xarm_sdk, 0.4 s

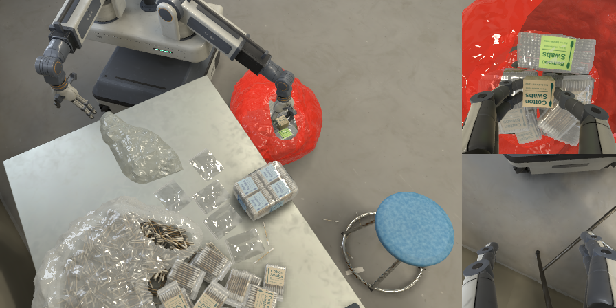R 481 -131 384, 0 0 -100, 0 100 0, 126, tips 0 -75 146, 12 74 147, -12 74 147. L 166 655 171, 9 10 -99, 71 -70 0, 42, tips 0 30 145, 12 -30 146, -12 -30 146. Camera 1152 691 1597, -47 -13 -88, -27 96 0
right.set_servo_cartesian([481.5, -130.9, 384.1, -179.9, -0.1, -180.0])
right.set_gripper_position(850)
right.move_thumb(0.0, -74.9, 145.6)
right.move_index(11.5, 73.6, 146.7)
right.move_middle(-11.5, 73.6, 146.7)
left.set_servo_cartesian([166.3, 655.4, 170.8, -179.9, -7.8, 45.6])
left.set_gripper_position(286)
left.move_thumb(0.0, 29.6, 144.9)
left.move_index(11.5, -29.8, 146.3)
left.move_middle(-11.5, -29.9, 146.2)

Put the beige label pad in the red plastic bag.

left.set_servo_cartesian([166.4, 655.5, 168.6, -179.9, -7.8, 45.6])
left.set_gripper_position(185)
left.move_thumb(0.0, 23.2, 142.9)
left.move_index(11.5, -25.3, 145.3)
left.move_middle(-11.5, -25.3, 145.1)
